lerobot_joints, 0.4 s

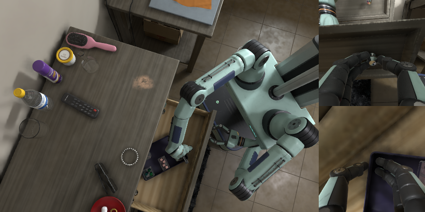R joints -9 79 12 74 -35 51 17, 576 84 40, -22 23 -95, 98 7 -21, 18, tips 0 -21 176, 15 20 178, -15 20 178. L joints 22 95 -13 136 -18 -125 81, 367 38 84, 69 -69 -20, -71 -71 0, 19, tips 0 25 176, 15 -15 177, -15 -16 178. Torso joints 241. Camera 713 -2 1637, -8 -17 -98, -90 45 0
{"right_j1.pos": -9.0, "right_j2.pos": 79.1, "right_j3.pos": 12.0, "right_j4.pos": 73.7, "right_j5.pos": -35.3, "right_j6.pos": 50.9, "right_j7.pos": 17.3, "right_grip.pos": 12, "right_thumb_x.pos": 0.0, "right_thumb_y.pos": -20.5, "right_thumb_z.pos": 176.4, "right_index_x.pos": 15.2, "right_index_y.pos": 19.8, "right_index_z.pos": 177.9, "right_middle_x.pos": -15.2, "right_middle_y.pos": 19.8, "right_middle_z.pos": 177.9, "left_j1.pos": 22.0, "left_j2.pos": 94.5, "left_j3.pos": -13.0, "left_j4.pos": 135.7, "left_j5.pos": -17.6, "left_j6.pos": -125.5, "left_j7.pos": 80.6, "left_grip.pos": 12, "left_thumb_x.pos": 0.0, "left_thumb_y.pos": 25.2, "left_thumb_z.pos": 176.0, "left_index_x.pos": 15.2, "left_index_y.pos": -15.3, "left_index_z.pos": 177.3, "left_middle_x.pos": -15.2, "left_middle_y.pos": -16.5, "left_middle_z.pos": 177.8, "t1.pos": 240.7}

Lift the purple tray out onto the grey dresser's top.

{"right_j1.pos": -9.0, "right_j2.pos": 79.3, "right_j3.pos": 11.8, "right_j4.pos": 73.8, "right_j5.pos": -35.3, "right_j6.pos": 50.3, "right_j7.pos": 17.6, "right_grip.pos": 3, "right_thumb_x.pos": 0.0, "right_thumb_y.pos": -15.9, "right_thumb_z.pos": 176.5, "right_index_x.pos": 15.2, "right_index_y.pos": 12.0, "right_index_z.pos": 177.9, "right_middle_x.pos": -15.2, "right_middle_y.pos": 12.0, "right_middle_z.pos": 177.9, "left_j1.pos": 22.4, "left_j2.pos": 94.4, "left_j3.pos": -13.9, "left_j4.pos": 136.1, "left_j5.pos": -18.1, "left_j6.pos": -125.9, "left_j7.pos": 80.7, "left_grip.pos": 3, "left_thumb_x.pos": 0.0, "left_thumb_y.pos": -3.6, "left_thumb_z.pos": 162.9, "left_index_x.pos": 15.2, "left_index_y.pos": 6.1, "left_index_z.pos": 167.5, "left_middle_x.pos": -15.2, "left_middle_y.pos": 5.3, "left_middle_z.pos": 167.7, "t1.pos": 240.9}
